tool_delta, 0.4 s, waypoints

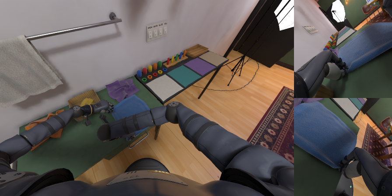R -126 633 202, -11 99 -9, 78 14 61, 0, tips 13 37 124, 21 51 126, 5 52 126, -12 46 119, -28 49 109. L -264 633 378, 30 93 23, -73 38 -57, 0, tips 16 -36 125, 22 -50 126, 4 -50 125, -12 -47 119, -27 -49 109. Base. Head 0 52. Camera 1457, 0 79 62, 100 0 0

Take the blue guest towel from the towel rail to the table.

R500498499500500500541t502479500i500524500m499526500r499529503l499527501 L500501497500500500541t499520500i500473500m500473500r499473503l498473502 B500500500 E501500
